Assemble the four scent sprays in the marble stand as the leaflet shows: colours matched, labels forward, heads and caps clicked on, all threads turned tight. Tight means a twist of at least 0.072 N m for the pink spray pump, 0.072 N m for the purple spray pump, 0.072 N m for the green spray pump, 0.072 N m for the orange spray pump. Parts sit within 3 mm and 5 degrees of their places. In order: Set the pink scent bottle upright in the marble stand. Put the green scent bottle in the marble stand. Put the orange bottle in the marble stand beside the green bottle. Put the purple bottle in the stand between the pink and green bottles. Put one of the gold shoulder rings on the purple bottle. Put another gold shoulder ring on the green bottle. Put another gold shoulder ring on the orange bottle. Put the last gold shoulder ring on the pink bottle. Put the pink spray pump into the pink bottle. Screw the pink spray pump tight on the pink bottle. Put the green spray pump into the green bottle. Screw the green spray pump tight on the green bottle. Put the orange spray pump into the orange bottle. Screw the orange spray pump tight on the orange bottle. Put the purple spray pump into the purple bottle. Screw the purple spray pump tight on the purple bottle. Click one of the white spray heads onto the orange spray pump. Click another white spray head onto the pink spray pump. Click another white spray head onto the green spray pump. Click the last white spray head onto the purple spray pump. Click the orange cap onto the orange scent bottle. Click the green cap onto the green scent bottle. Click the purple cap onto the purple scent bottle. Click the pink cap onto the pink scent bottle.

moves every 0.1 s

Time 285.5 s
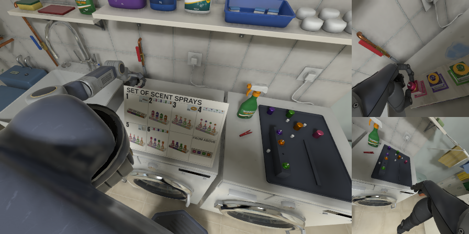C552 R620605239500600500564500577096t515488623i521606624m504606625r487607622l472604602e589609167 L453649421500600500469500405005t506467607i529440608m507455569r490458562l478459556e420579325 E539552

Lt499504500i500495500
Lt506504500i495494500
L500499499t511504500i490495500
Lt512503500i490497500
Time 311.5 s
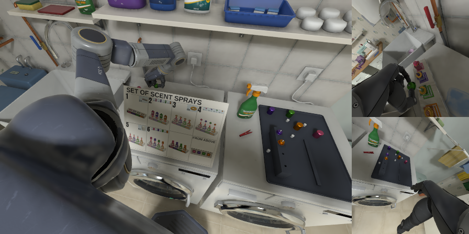C552 R620605239500600500564500577096t515488623i521606624m504606625r487607622l472604602e588609166 L481631404500600500595500469009t517470607i518438609m507455563r489457556l478458551e451552347 E539552

hold
hold
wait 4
L498503498
L497507498
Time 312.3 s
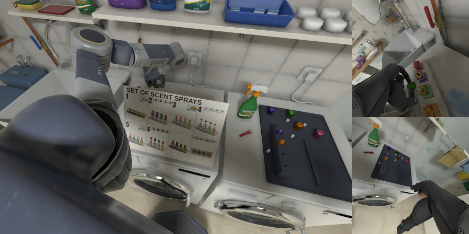C552 R620605239500600500564500577096t515488623i521606624m504606625r487607622l472604602e588609166 L480632403500600500595500469009t517470607i518438609m507455563r489457556l478458551e451553347 E539552

L498510498
L499512499
L499514499
L500516499
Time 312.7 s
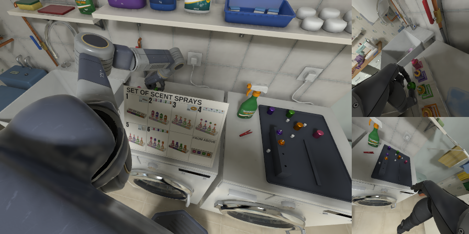C552 R620605239500600500564500577096t515488623i521606624m504606625r487607622l472604602e588609166 L480637403500600500595500469009t517470607i518438609m507455563r489457556l478458551e451556348 E539552

L500517499
L500516500e505508501
L500514500e507507502
L500511500
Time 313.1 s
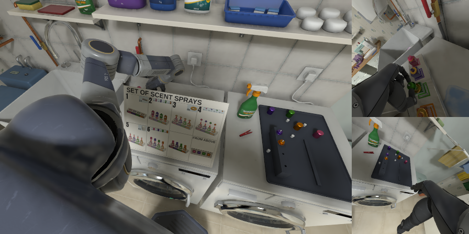C552 R620605238500600500564500577096t515488623i521606624m504606625r487607622l472604602e588609166 L480645404500600500595500469009t517470607i518438609m507455563r489457556l478458551e453560348 E539552

L500509499
L500507499
L500505499t502496498
L500503499
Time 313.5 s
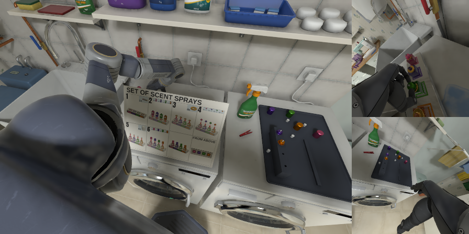C552 R620605238500600500564500577096t515488623i521606624m504606625r487607622l472604602e588609166 L480648404500600500595500469009t517470607i518438609m507455563r489457556l478458551e454563348 E539552

hold
L499501499
hold
hold
Li500503499m500500501r500500501l500500501
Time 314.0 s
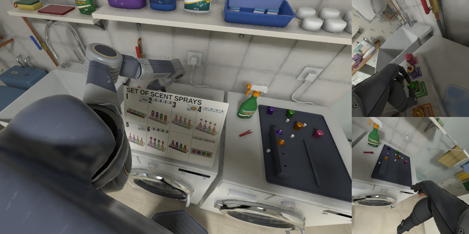C552 R620605239500600500564500577096t515488623i521606624m504606625r487607622l472604602e588609167 L480648404500600500595500469009t518470607i518437608m507455563r489457556l478458551e454563349 E539552

Lt500502500i500496500m500500502r500501502l500501502
Lt500503500i500495500m500500503r500501502
Lt501503500r500501502l501501502
Li499498500m500500502r500500502
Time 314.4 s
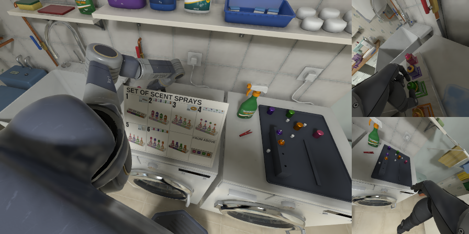C552 R620605239500600500564500577096t515488623i521606624m504606625r487607622l472604602e588609166 L480649404500600500595500469014t518473606i518433608m507455566r490458558l478460553e454563348 E539552

Lt502501501m500500502l501500502
Lt501500501i499501500
Lt501497500i500504499m500500502r500500501
Lt500493499i501509498
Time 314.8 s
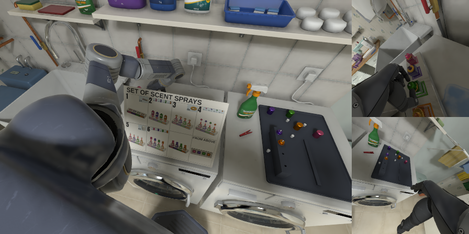C552 R620605239500600500564500577096t515488623i521606624m504606625r487607622l472604602e588609167 L480648404500600500595500469011t519471606i517435608m507455568r490458560l478459554e454563349 E539552

Lt501490498i502511497r500500501l500500501
Lt499492499
Lt498492498
Li502509497m500500501
